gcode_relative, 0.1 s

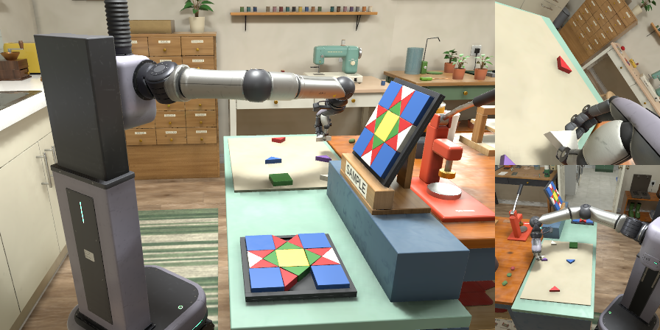R 424 -515 881, 0 0 -100, 68 73 0, 18, tips 12 22 104, 20 52 105, 6 54 105, -9 36 48. Base. Camera -791 -1013 1269, 78 51 -36, 55 -84 0

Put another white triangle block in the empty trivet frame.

G91 G1 X0.2 Y0.5 Z0.2 A0.0 B0.0 C0.0 S3.5
M100 (base) 8.9 7.4 -2.5
